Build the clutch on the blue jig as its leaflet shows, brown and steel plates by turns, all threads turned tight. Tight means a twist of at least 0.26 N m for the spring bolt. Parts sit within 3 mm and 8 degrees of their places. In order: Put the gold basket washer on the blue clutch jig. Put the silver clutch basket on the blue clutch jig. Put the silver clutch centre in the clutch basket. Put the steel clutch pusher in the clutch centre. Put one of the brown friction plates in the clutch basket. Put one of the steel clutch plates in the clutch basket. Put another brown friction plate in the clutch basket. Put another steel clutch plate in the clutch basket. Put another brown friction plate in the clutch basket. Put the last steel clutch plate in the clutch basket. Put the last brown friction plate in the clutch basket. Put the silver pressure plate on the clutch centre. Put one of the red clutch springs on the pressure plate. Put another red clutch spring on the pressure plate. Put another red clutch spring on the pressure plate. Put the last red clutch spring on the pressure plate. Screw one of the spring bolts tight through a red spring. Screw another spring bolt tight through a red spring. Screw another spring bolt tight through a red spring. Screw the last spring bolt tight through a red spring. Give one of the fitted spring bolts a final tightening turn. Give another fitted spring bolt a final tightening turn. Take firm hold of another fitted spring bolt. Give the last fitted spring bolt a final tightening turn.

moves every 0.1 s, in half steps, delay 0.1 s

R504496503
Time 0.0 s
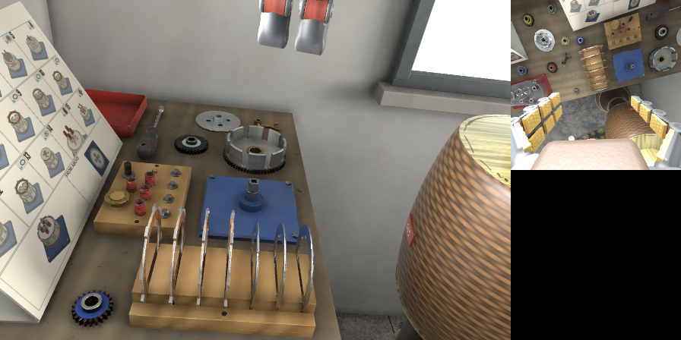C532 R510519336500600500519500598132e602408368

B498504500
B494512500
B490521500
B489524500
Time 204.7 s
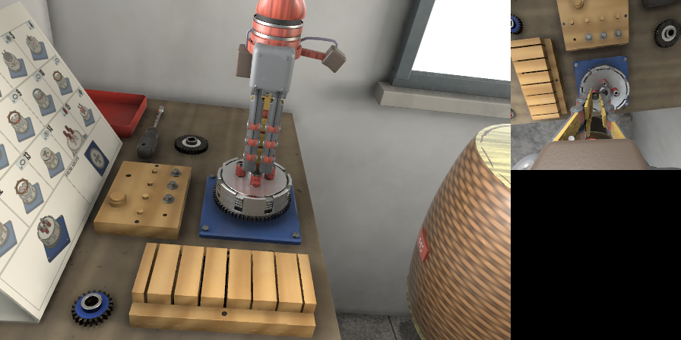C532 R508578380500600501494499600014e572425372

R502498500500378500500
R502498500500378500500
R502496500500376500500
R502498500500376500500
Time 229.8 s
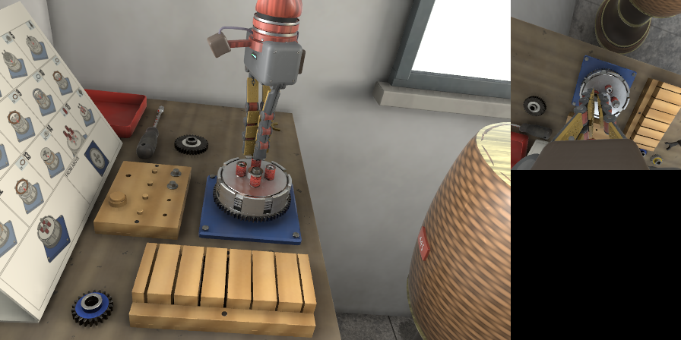C532 R508580391500600500537500407006e571427377

R504500501500500500508
hold
hold
hold
hold
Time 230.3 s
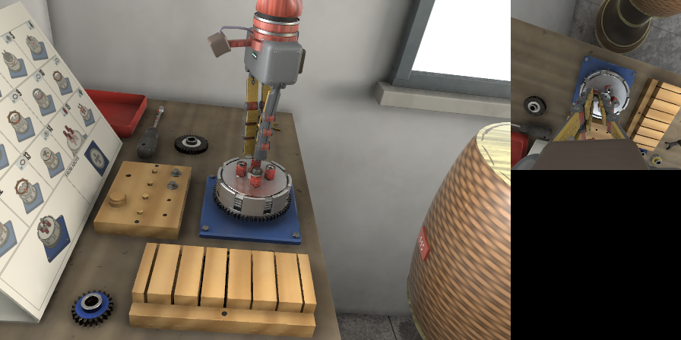C532 R509580391500600500537500407014e571427377

R504500501500492500500
R504494503500452500500
R504488503500408500500
R502484502500382500500
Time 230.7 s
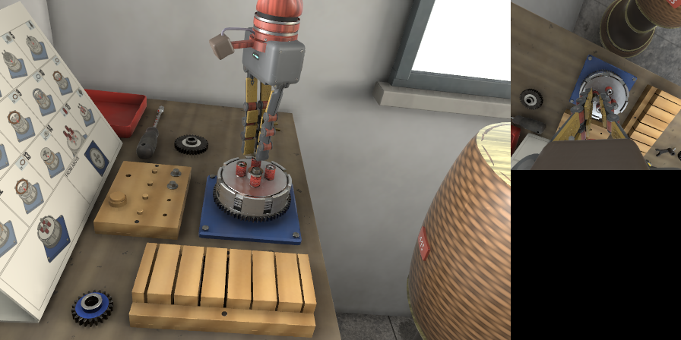C532 R509579391500600500564500423014e572426377

R502484502500376500500
R504490503500376500500
R504494503500376500500
R502498502500376500500
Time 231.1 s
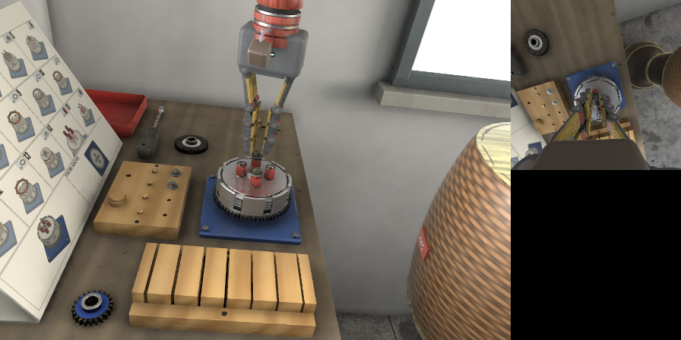C532 R509577391500600500599500489014e573425377

R502498502500376500500
R502498502500378498500
R502496502500378500500
R500496500500376500500
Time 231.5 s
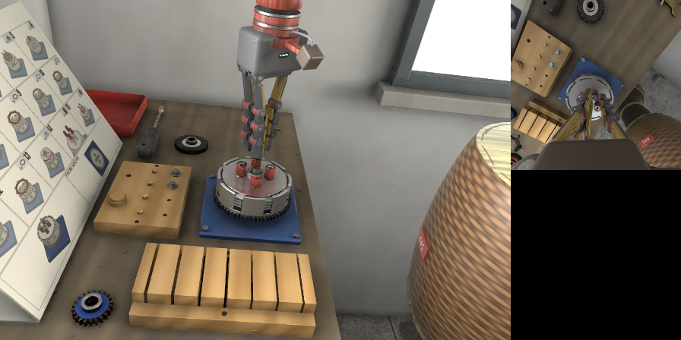C532 R508577392500600500565499576014e572425377

R502496500500376500500
R502498500500376500500
R502498502500376500500
R502498502500376500500
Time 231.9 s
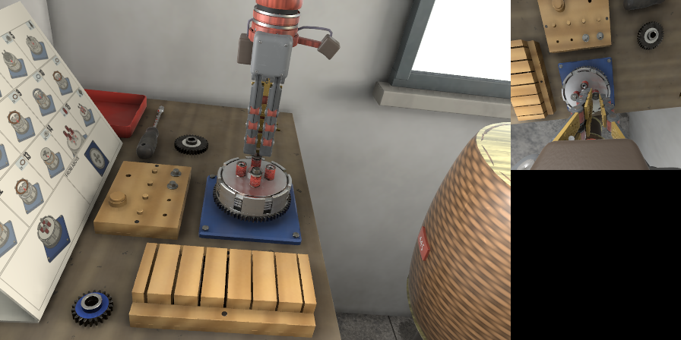C532 R508577391500600500494500600014e572425377

R502496502500378500500
R502496500500378500500
R502498500500376500500
R502500500500376500500
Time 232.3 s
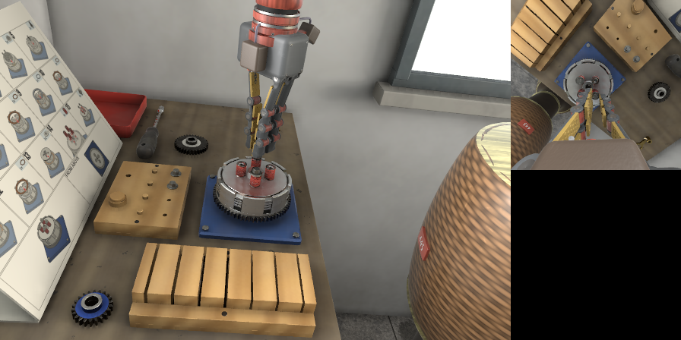C532 R508577391500600500420500560014e572425377

R502500500500376500500
R502502498500376500500
R502504498500376500500
R502504500500378500500
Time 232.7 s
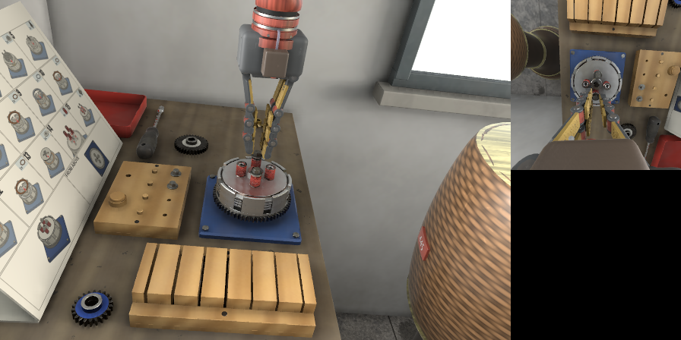C532 R508578391500600500403500476014e572426377

R502504500500386502486
R504502501500426502500
R504500501500468500500
hold
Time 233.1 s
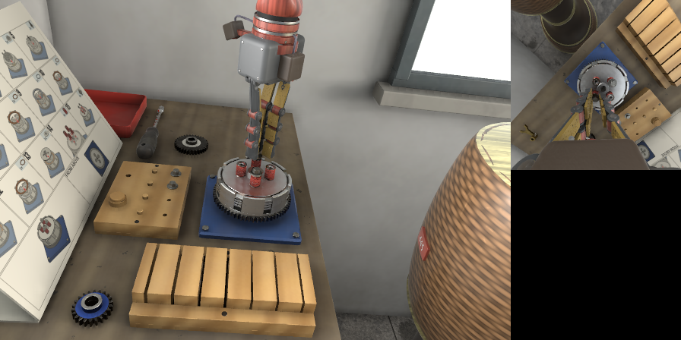C532 R508580391499600500437500422014e571426377

hold
hold
hold
hold
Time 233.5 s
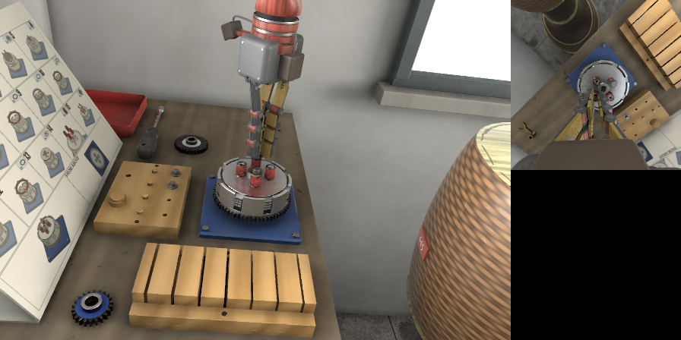C532 R508580391500600500438500421007e571426377

hold
hold
R502496500500508500500
R502496502500548500500
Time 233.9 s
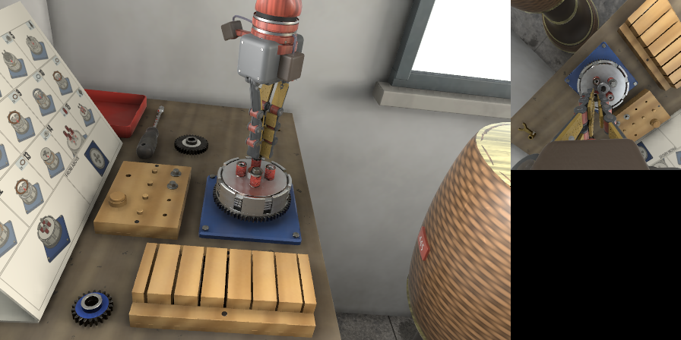C532 R508580391500600500437500423006e571426377

R502498502500594500500
R502498502500618500500
R502498502500622500500
R502498502500624502500
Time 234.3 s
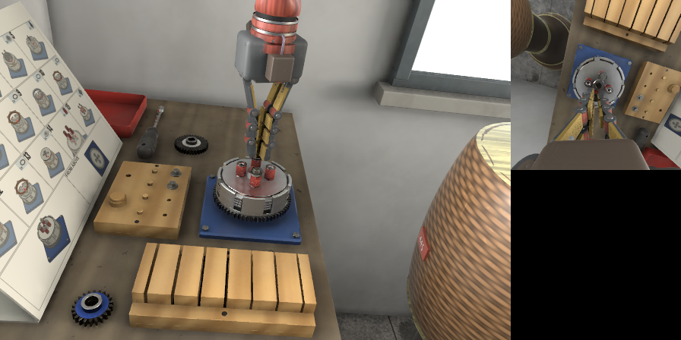C532 R508580391500600500401500485006e571427377

R504498503500624502500
R504498503500624500500
R504498503500624500500
R504498503500624500500
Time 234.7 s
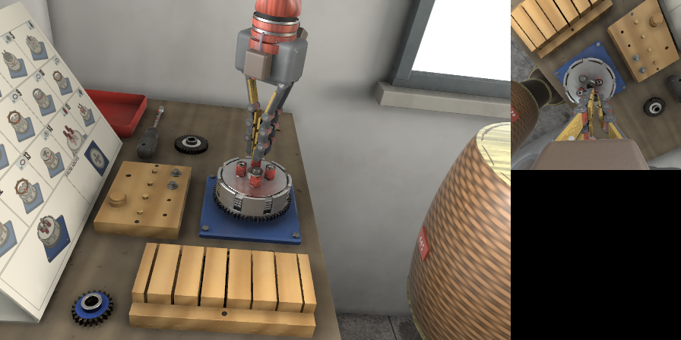C532 R508580391500600501419500558006e571427377

R504498503500624500500
R504498503500624500500
R504498501500622500500
R504498501500622500500
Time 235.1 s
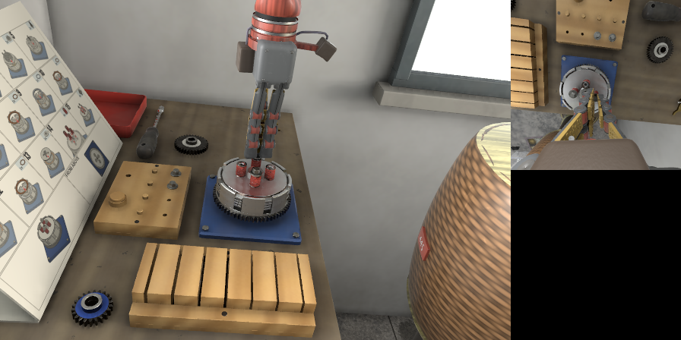C532 R508580392500600501493499600006e571427377

R504498501500624500500
R504498501500624502500
R504498501500624502500
R504498501500624500500
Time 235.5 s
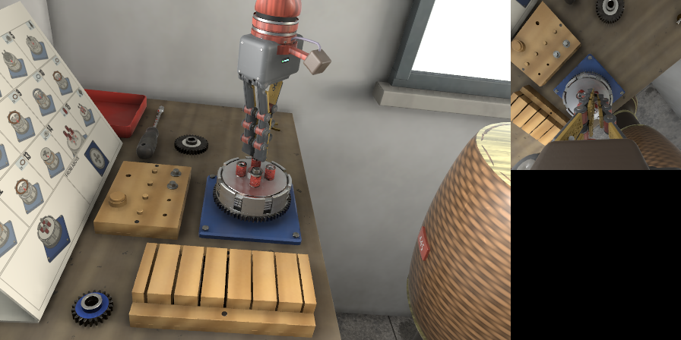C532 R509580392500600500571500570006e571427377

R504498501500624500500
R504498499500624500500
R502498498500622500500
R502498498500622500500
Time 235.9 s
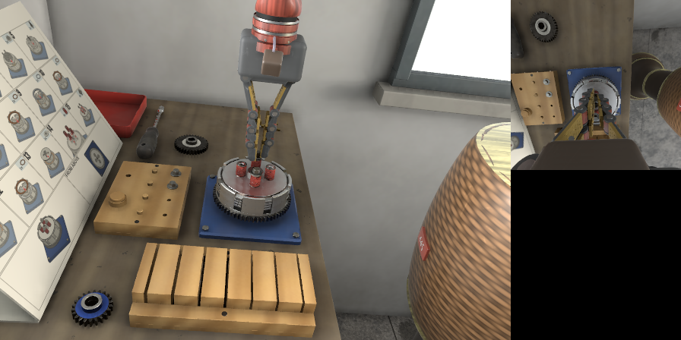C532 R509580391501600500599499490006e571427377

R502498500500624500500
R502498500500624500500
R502498500500616500500
R502498500500576500500
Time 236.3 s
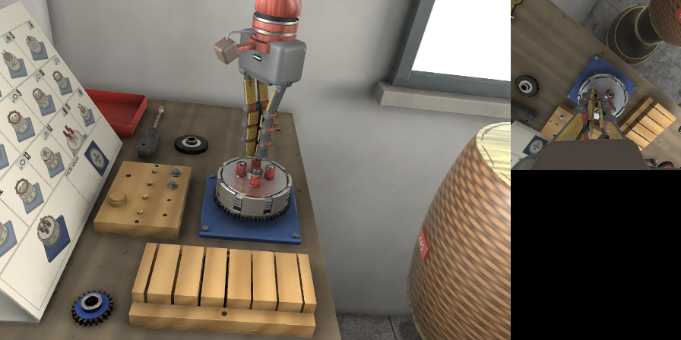C532 R509580391500600499549499413006e571427377

hold
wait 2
R502498500500500500510
R502498500500500500508e487496502
Re487496502
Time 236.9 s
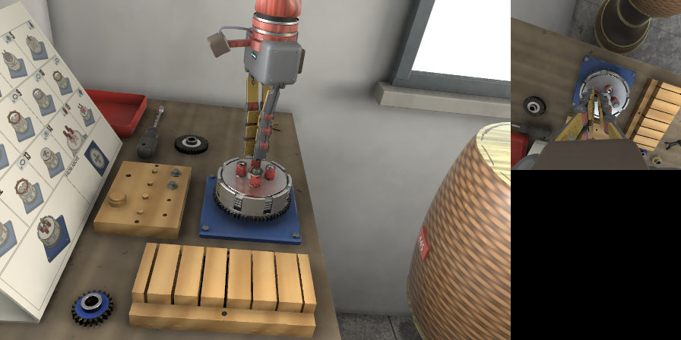C532 R508580391500600499537499407006e571427377

hold
hold
hold
R502494502500474500500
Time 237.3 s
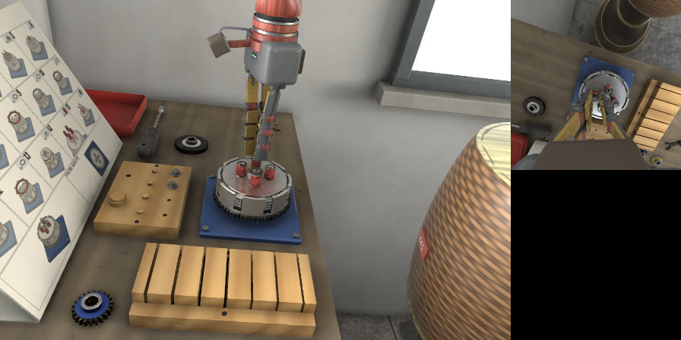C532 R509580391500600500537499407014e570426377

R502490502500428500500
R502486502500392502500
R504486503500378502500
R504488503500376500500
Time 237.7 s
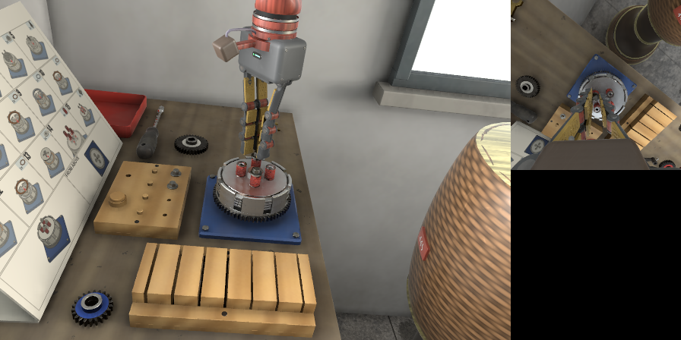C532 R508579391500600500572500431014e571426377

R504494503500376498500
R502498502500376500500
R502498502500378500500
R502496502500378500500
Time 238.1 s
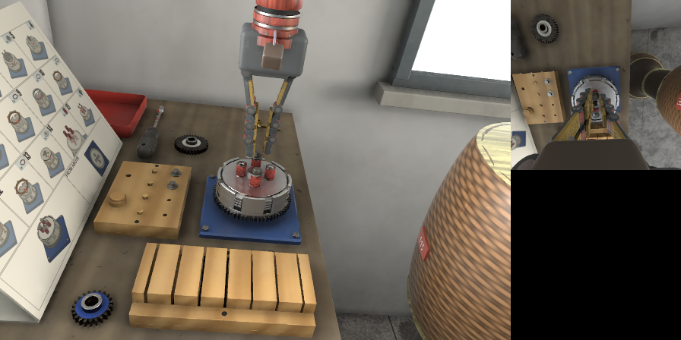C532 R509578391501600500599499511014e572425377

R502496502500376500500
R502498502500376500500
R502498502500376500500
R502496502500376500500
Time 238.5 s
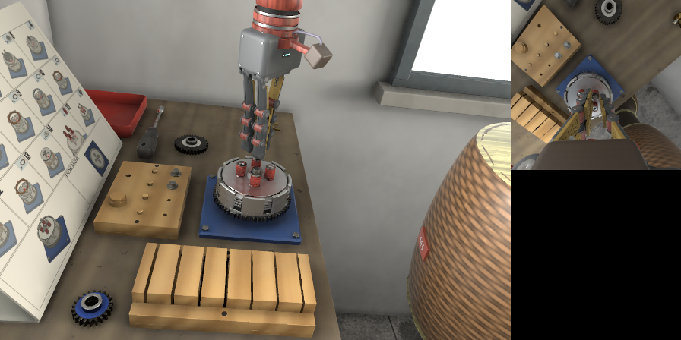C532 R509578391500600500556500583014e572425377

R502496500500376500500
R502496500500378500500
R502498500500378500500
R502498502500376500500
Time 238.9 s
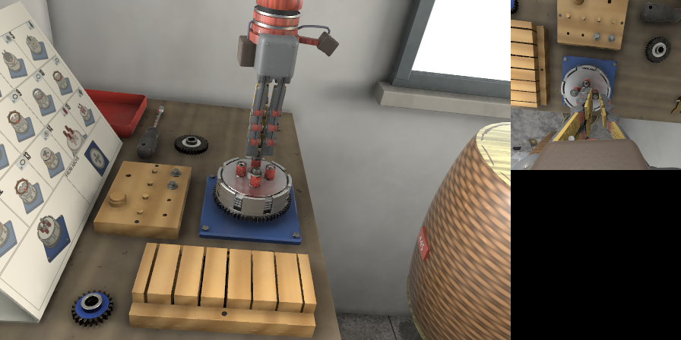C532 R508578391500600500472500596014e572425377

R502498500500376500500
R500498500500376500500
R500498500500376500500
R502500500500378500500
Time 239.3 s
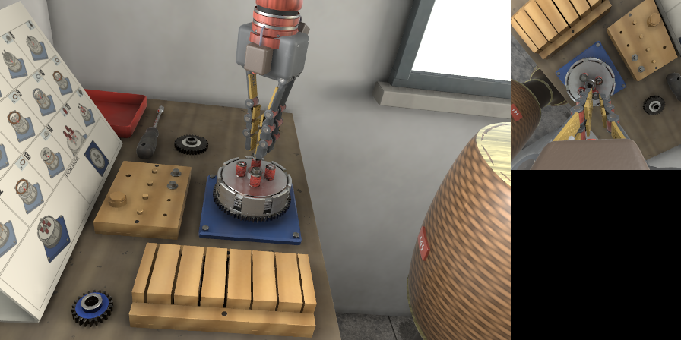C532 R508578391500600500405500530014e572425377

R504504501500378500500
R504506499500376500500
R502506500500376502500
R502502500500402502486
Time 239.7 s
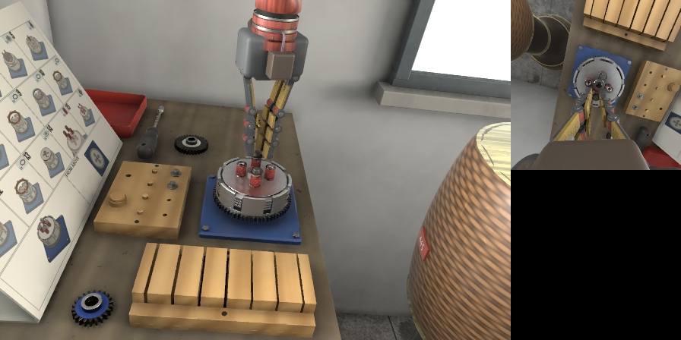C532 R508579391500600500416500446014e571426377

R504500501500450500500
R502496500500486500500
hold
hold
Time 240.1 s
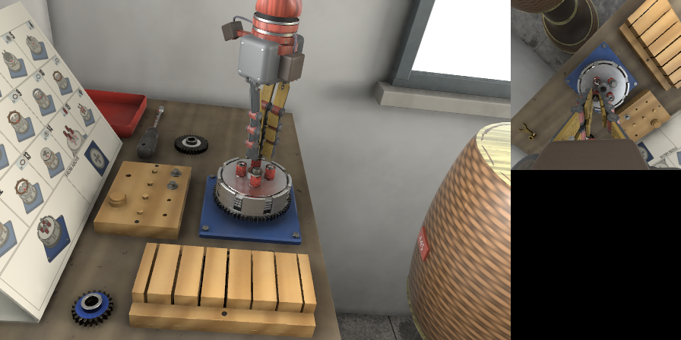C532 R508580391500600500438500422014e571426377

hold
hold
hold
hold
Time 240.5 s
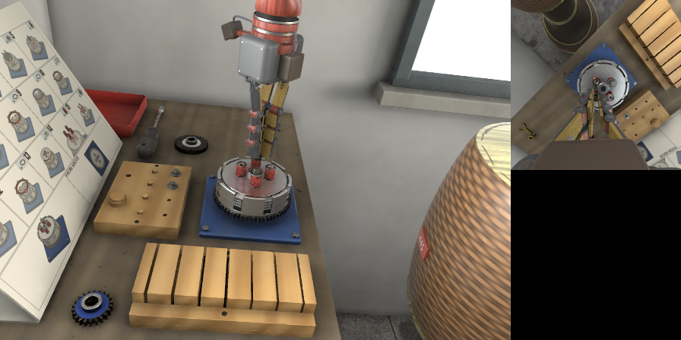C532 R508580391500600500438500422007e571426377

hold
R504498501500526500500
R502498502500572500500
R502500502500608500500
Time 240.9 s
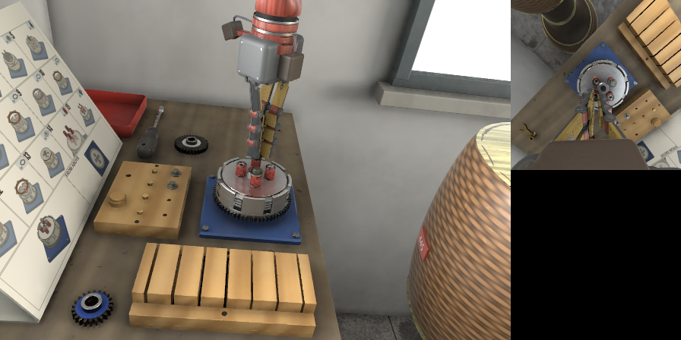C532 R508580391500600500428500430006e571426377

R502500502500622500500
R502498502500622500500
R502500502500622500500
R504500503500624500500
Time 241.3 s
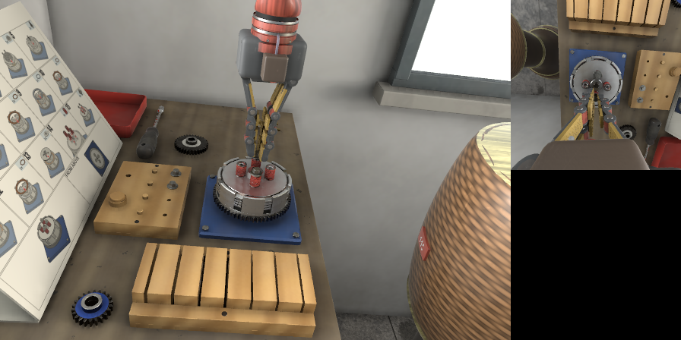C532 R508580391500600500400500497006e571426377

R504500503500624500500
R504500503500624500500
R504498503500624500500
R504498503500624500500
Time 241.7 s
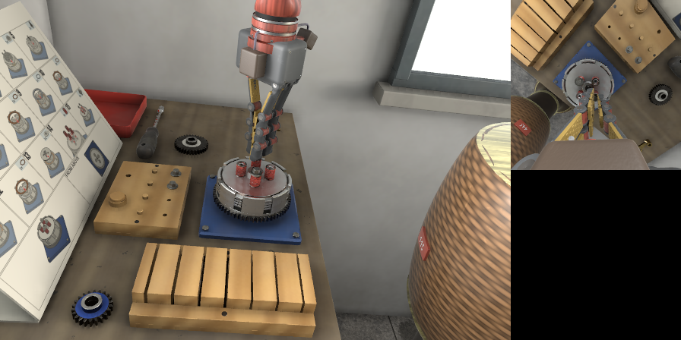C532 R508580392500600500442500581006e570426377

R504498501500624500500
R504500501500622500500
R504500501500622500500
R504500501500624500500
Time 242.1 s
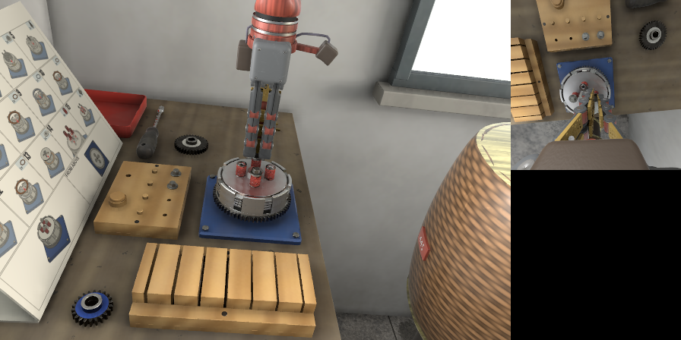C532 R508580392500600500514500599006e570426377

R504500501500624500500
R504500501500624500500
R504500501500624500500
R504500499500624500500
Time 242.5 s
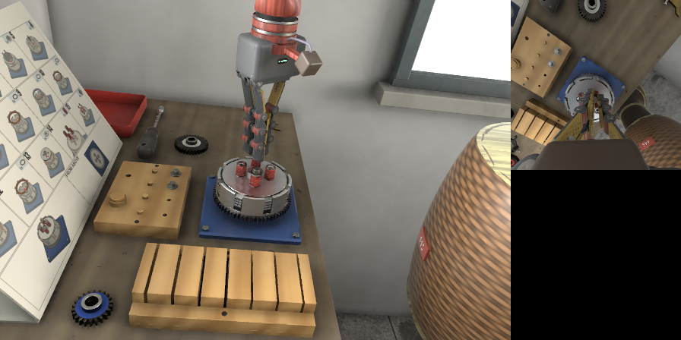C532 R509580391501600500585499553006e570427378

R504500499500624500500
R502500498500624500500
R502500498500624500500
R502500500500622500500
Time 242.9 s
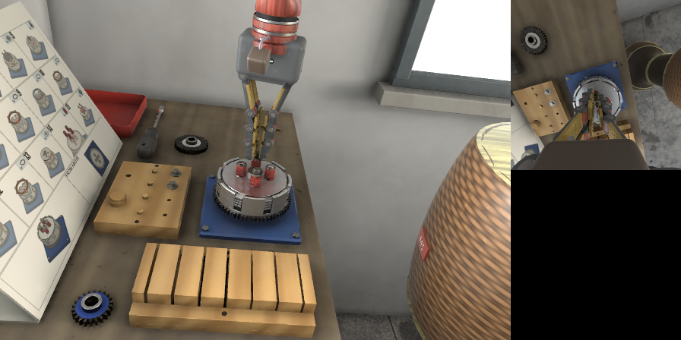C532 R509580391501600499595499469006e571426378

R502500500500622500500
R502498500500598500500
R502498500500552500500
hold
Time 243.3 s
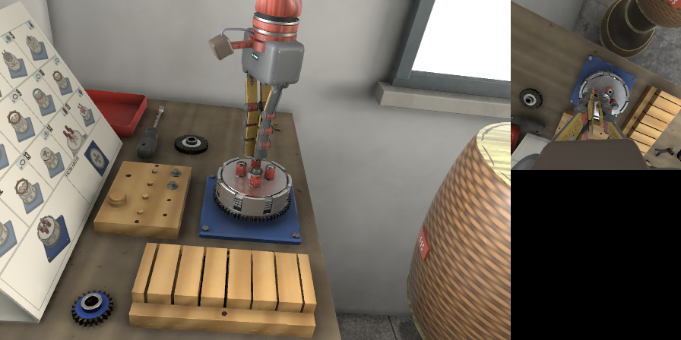C532 R508580391500600499539499408006e571426377

hold
hold
R502498500500500500510
R502498500500500500508
hold
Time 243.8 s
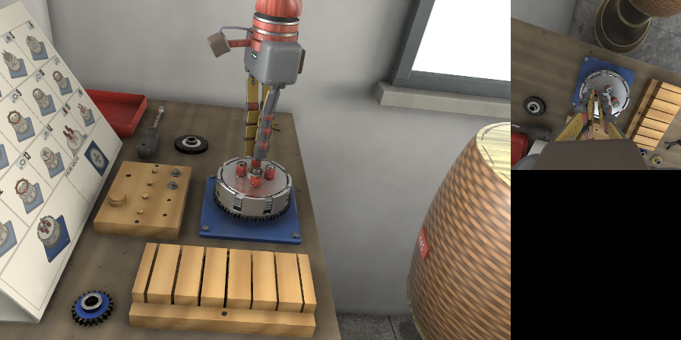C532 R508580391500600499537499407006e571426377

hold
hold
hold
R504496503500474500500
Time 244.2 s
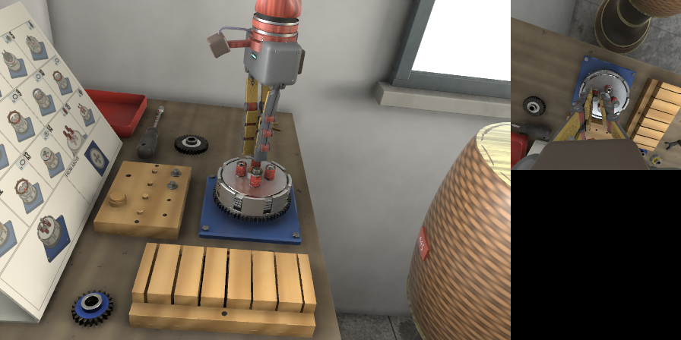C532 R508580391500600499537499407014e571426377

R504490503500428500500
R504486503500392500500
R502486502500378500500
R504490501500376500500
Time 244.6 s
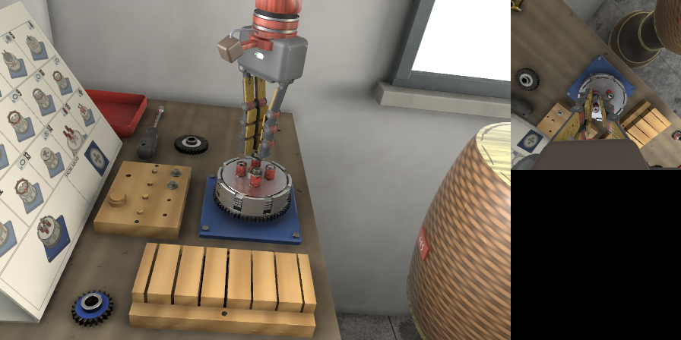C532 R509579391500600500579499439014e571426377

R502494502500376500500
R504496503500376500500
R502496502500378500500
R502496502500378500500
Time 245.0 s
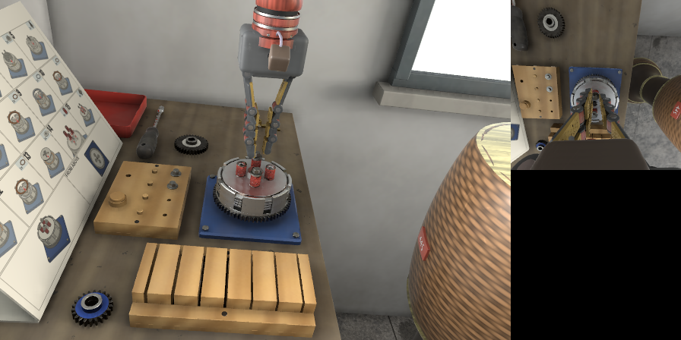C532 R509578391500600500595499532014e572425377

R502498502500376500500
R502498502500376500500
R502498502500376500500
R502496502500376500500
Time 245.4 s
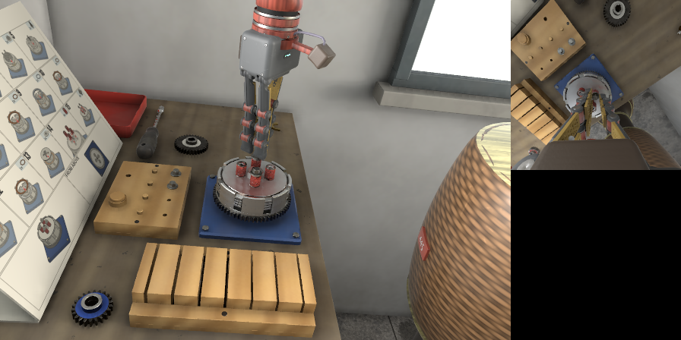C532 R508578392500600501536499593014e572425377

R502496500500376500500
R502496500500378500500
R502498500500378500500
R502498500500376500500
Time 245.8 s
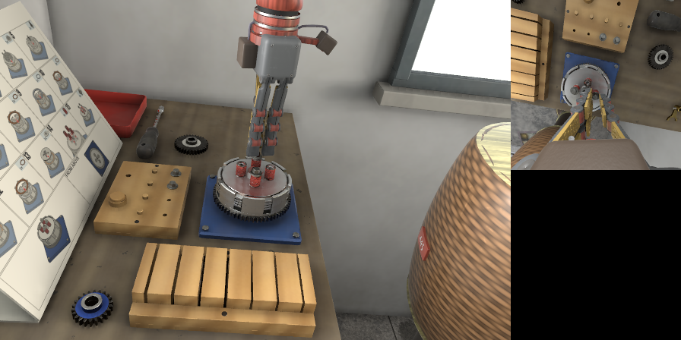C532 R508578391500600500462500593014e572425377

R500498500500376500500
R500498500500376500500
R502498500500378500500
R504500501500378500500
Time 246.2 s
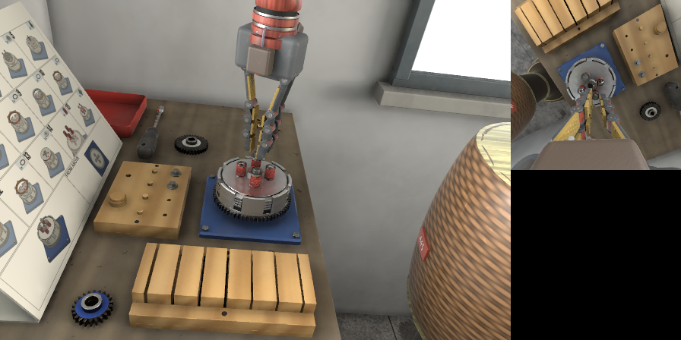C532 R508578391500600500405500530014e572426377

R504504501500376500500
R502506500500376500500
R502506500500376500500
R502502500500402502486
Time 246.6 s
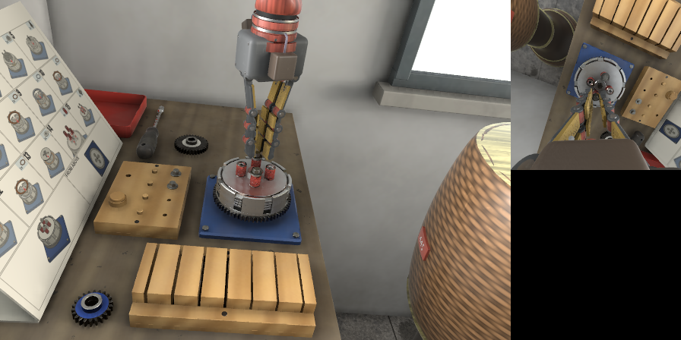C532 R508580391500600500422500438014e571426377

R504500501500448502500
hold
R502496500
hold
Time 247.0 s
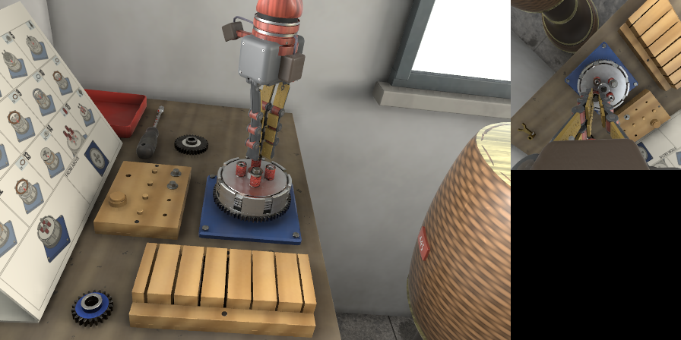C532 R508580391499600500438499421008e571426377

hold
hold
hold
hold
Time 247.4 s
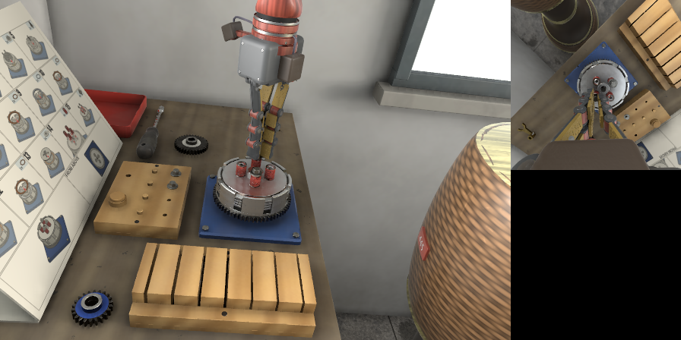C532 R508580391499600500438499422007e571426377

hold
R502496500500526500500
R502498502500572500500
R502498502500608500500
